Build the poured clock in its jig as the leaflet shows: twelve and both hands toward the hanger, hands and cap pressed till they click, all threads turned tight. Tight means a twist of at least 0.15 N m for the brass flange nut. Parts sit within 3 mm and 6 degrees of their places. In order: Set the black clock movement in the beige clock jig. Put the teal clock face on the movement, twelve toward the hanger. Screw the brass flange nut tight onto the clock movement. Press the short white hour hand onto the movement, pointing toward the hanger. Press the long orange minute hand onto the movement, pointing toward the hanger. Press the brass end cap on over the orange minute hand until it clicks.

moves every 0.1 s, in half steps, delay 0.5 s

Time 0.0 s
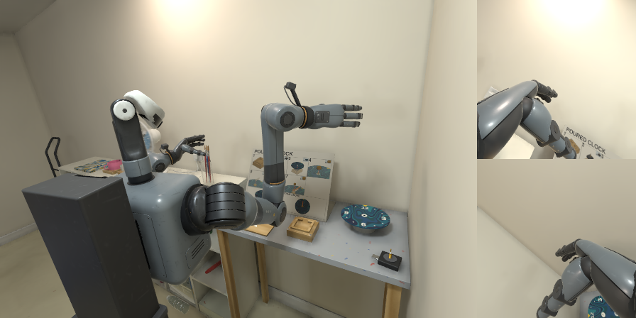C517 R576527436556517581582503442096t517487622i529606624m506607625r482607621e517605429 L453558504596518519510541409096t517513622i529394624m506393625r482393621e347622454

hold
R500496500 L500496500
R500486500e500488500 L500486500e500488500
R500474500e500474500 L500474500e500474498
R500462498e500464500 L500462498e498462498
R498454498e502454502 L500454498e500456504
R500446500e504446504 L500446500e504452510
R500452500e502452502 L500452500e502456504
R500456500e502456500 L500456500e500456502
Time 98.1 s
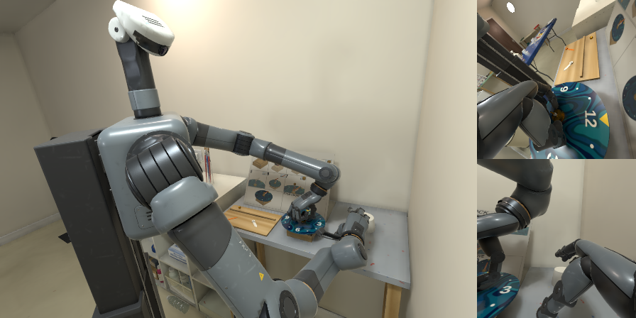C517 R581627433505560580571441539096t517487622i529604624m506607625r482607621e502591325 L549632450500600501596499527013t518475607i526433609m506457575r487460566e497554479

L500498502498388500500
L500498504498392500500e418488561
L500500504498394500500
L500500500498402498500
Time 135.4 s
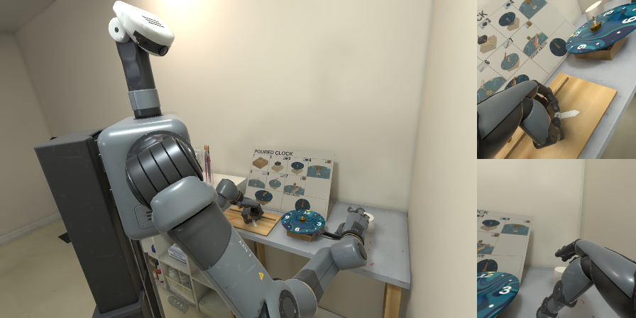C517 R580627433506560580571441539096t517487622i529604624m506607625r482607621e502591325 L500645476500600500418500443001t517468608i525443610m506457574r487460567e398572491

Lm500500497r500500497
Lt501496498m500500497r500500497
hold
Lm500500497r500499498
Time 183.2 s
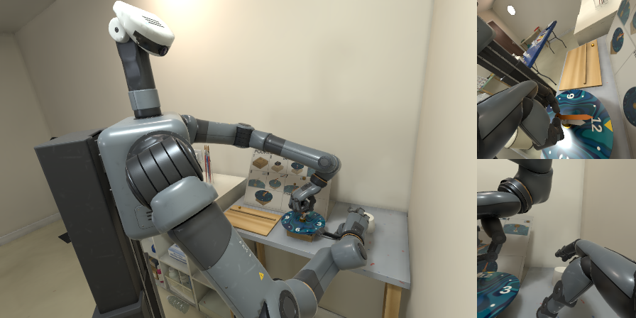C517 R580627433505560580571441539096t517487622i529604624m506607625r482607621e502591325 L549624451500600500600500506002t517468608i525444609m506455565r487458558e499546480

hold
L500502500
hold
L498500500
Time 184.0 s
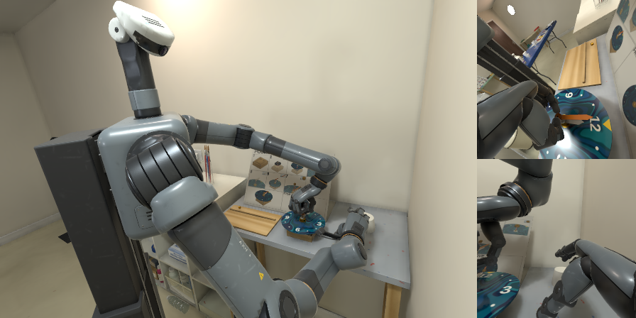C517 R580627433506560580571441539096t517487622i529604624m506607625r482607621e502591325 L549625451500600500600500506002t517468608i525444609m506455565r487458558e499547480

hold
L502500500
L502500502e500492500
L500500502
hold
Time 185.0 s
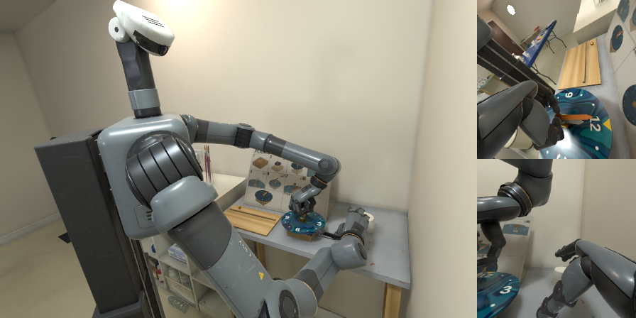C517 R580627433506560580571441539096t517487622i529604624m506607625r482607621e502591325 L549625451500600500600500506002t517468608i525444609m506455565r487458558e499546480

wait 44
L500506500500512500500t501494498i500505497
L500510500500522500500t501490496i499509495m500501501
L498508500500516500500t502487494i499511493m500501500
L500506500m500500499r500499499
L500506500t503487494i499512493
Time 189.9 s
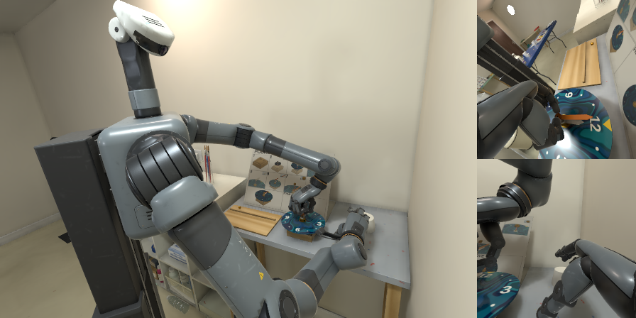C517 R580627433505560580571441539096t517487622i529604624m506607625r482607621e502591325 L549626451500600500600500506002t517468608i525444609m506455565r487458558e499546480

L500508500
Lm500500499
hold
hold
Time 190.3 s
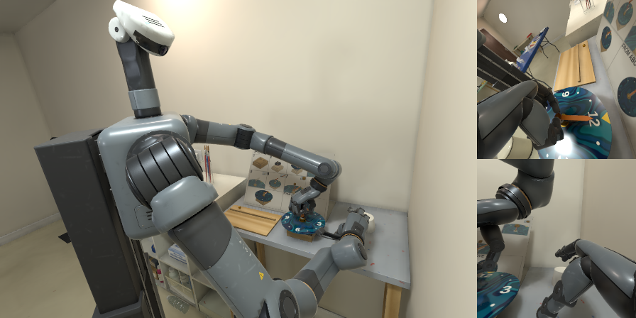C517 R581627433505560580571441539096t517487622i529604624m506607625r482607621e502591325 L549627451500600500600500496001t517467608i525444609m506456565r487458558e500547478

hold
hold
hold
hold
hold
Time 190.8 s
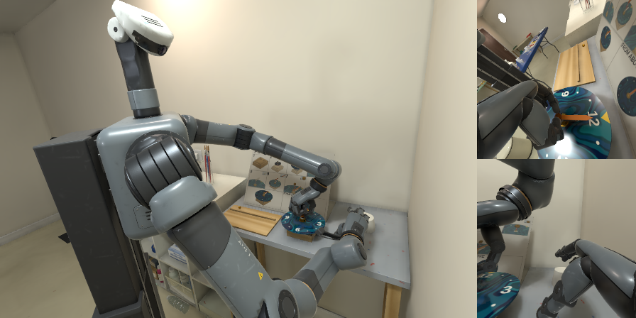C517 R580627433506560580571441539096t517487622i529604624m506607625r482607621e502591325 L549627451500600500600500496001t517468608i525444609m506455563r486457557e500547478

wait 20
L498508500500496500500
L498508500500494500500
L498512500
L498516500
L498518500
L500520500
L500520500
hold
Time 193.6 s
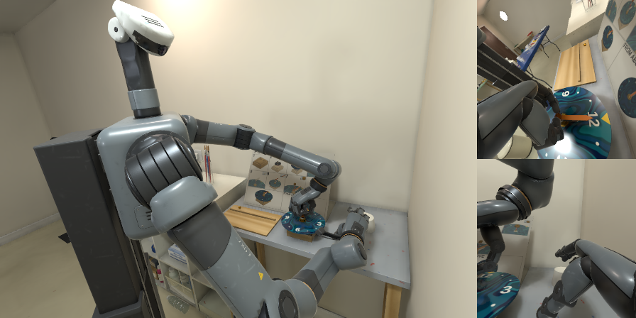C517 R580627433506560580571441539096t517487622i529604624m506607625r482607621e502591325 L549628451500600500600500498001t517468608i525444609m506455563r486457557e500547478

L498514500
L498506500
L500500500
L500498500
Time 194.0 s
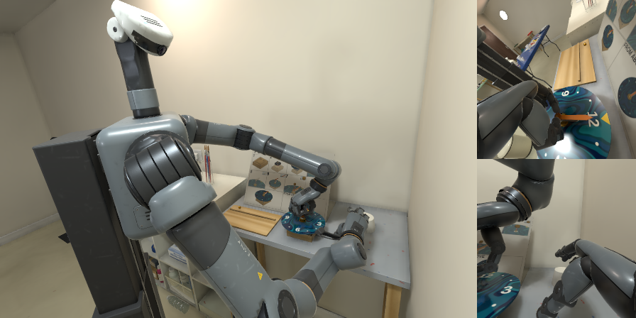C517 R580627433506560580571441539096t517487622i529604624m506607625r482607621e502591325 L549628451501600500600499498002t517468607i525444609m506455563r486457557e500547478

L498496500
L498494500
hold
hold
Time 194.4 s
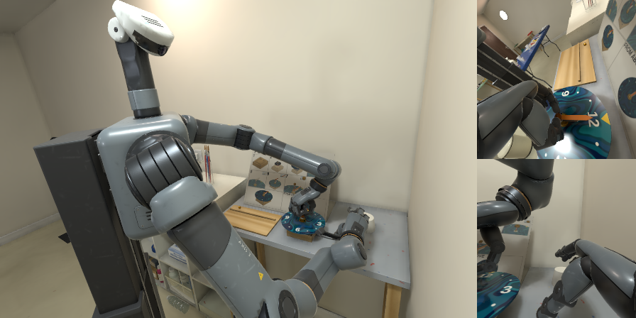C517 R581628433505560580571441539096t517487622i529604624m506607625r482607621e502591325 L549628451500600500600500498001t517468608i525444609m506455563r486457557e500547479

hold
hold
hold
hold
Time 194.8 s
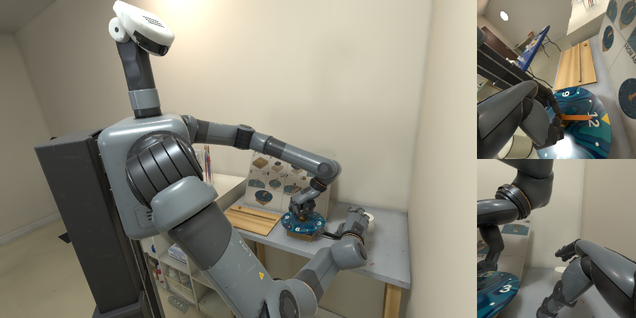C517 R581627433505560580571441539096t517487622i529604624m506607625r482607621e502591325 L549627451500600500600500498001t517467608i525444610m506455563r486457557e499547479

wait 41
L500502498
L500504498t501490496i499510494
Lt501497499i500503498
Lt500501500i500499500
Lt500502500i500498500
Lt500503500i500497500
Lt500505500i500493500m500501503r500501503
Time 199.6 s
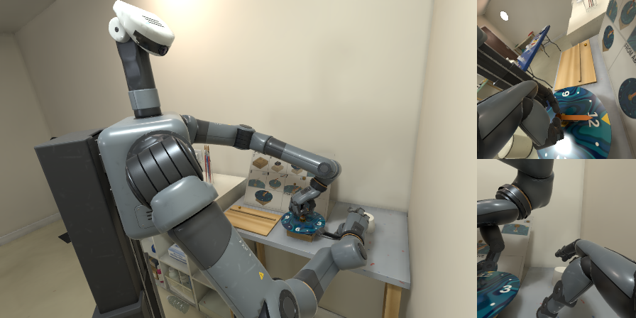C517 R581627433505560580571441539096t517487622i529604624m506607625r482607621e502591325 L549628451500600500600500498001t517467608i525444610m506455563r486457557e500547479

Li501493499m500501507r500501505
Lt500501499m500501507r500501505
Lm500500506r500501505
Lm500500505r500501504
Lr500501503
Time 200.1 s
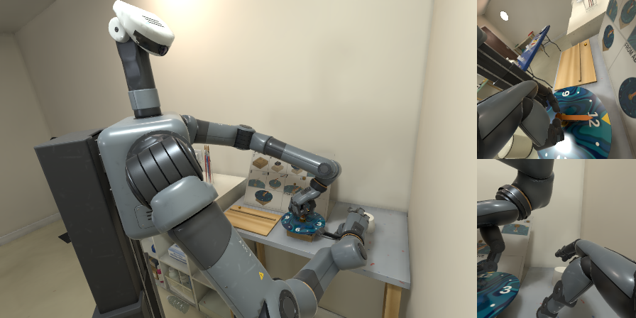C517 R580627433505560580571441539096t517487622i529604624m506607625r482607621e502591325 L549628451500600500600500498006t517471608i525440610m506456564r486457558e500547479

Lr500501502
L500498502m500499501
L498480502i500501500
L494462506500494500500
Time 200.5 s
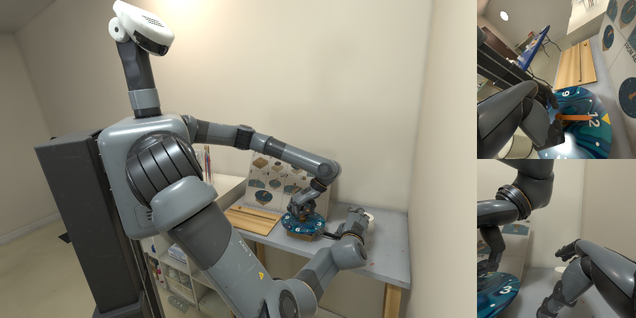C517 R580627433505560580571441539096t517487622i529604624m506607625r482607621e502591325 L549628451500600500600500498009t517472607i526435609m506457573r487459564e500547479

L473468527500466500500t501498500i500503499m500500499r500500499e470478555
L448486552500436500500t500499500i500501500m500501500r500500501e443480586
L430498572498416500500m500501500r500500501
L419502581498406502500
L415504583498400502500i500499500m500499500
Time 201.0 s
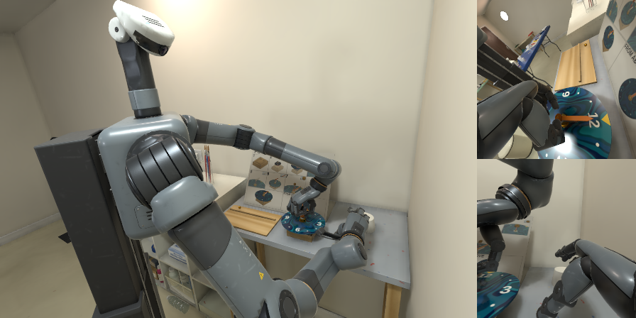C517 R581627433505560580571441539096t517487622i529604624m506607625r482607621e502591325 L549625451500600500600500499009t517472607i526436609m506456575r487460566e499545481

L415506579498400502500e359466583
L417512579498402502500e362454563
L419516579498402500500e366452544
L417524581498402500500e369446528
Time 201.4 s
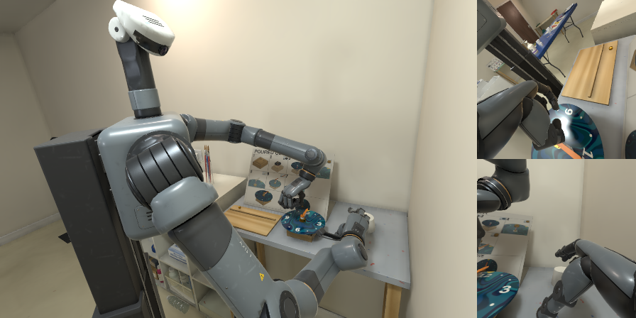C517 R581628433505560580571441539096t517487622i529604624m506607625r482607621e502591325 L537622462501600500589499546007t517471607i525437609m506457575r487460567e481542502

L413530585498402500500e380440512
L411536585498402502500e400444501
L415538581498404500500e416444491
L424538574500412500500
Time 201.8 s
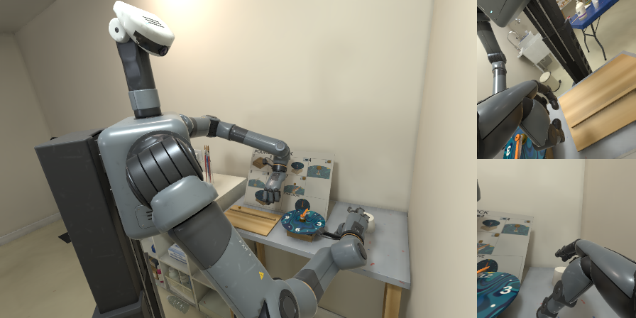C517 R580627433505560580571441539096t517487622i529604624m506607625r482607621e502591325 L519624480500600500535500594008t517471607i525436609m506456575r487460567e452533516

L434534566500422500500
L450528550500436500500
L465524537500452500500
L481514519500474500500
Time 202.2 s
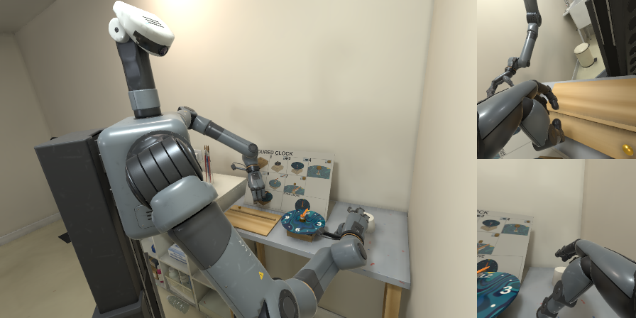C517 R580627433505560580571441539096t517487622i529604624m506607625r482607621e502591325 L501631498500600500463500593008t517471607i525436609m506456575r487460567e430521517

hold
hold
hold
hold
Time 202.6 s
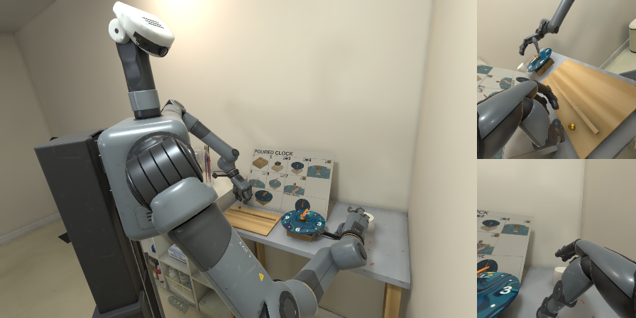C517 R580627433505560580571441539096t517487622i529604624m506607625r482607621e502592325 L488637510500600500420500560008t517471607i525436609m506456575r487460567e423516516

hold
hold
hold
hold
